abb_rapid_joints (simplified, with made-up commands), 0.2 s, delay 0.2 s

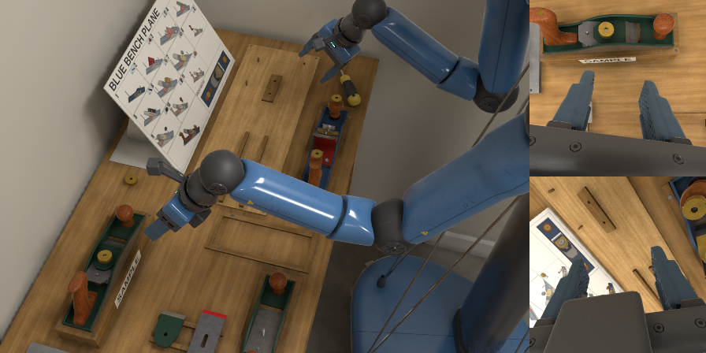R joints 22 -16 133 1 -87 107, 402 -340 164, 46 -17 -87, -66 59 -47, 70. L joints -5 25 90 0 -80 159, 695 162 212, 57 -5 -82, -38 -90 -21, 50. Torso joints 803. Base. Camera 456 839 1269, 4 -60 -80, -100 -6 0
T_ROB_R: MoveAbsJ [21.6,-16.0,132.9,0.7,-87.4,107.4], v10, fine, tool0;
T_ROB_R: g_MoveTo 70.3;
T_ROB_L: MoveAbsJ [-5.0,24.9,90.2,0.1,-80.2,158.6], v10, fine, tool0;
T_ROB_L: g_MoveTo 49.8;
Set_torso [803.0];
Set_base [0.0,0.0,0.0];

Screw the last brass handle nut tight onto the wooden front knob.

T_ROB_R: MoveAbsJ [21.5,-17.5,134.5,0.7,-82.1,107.4], v40, fine, tool0;
Set_base [-0.1,0.1,0.0];
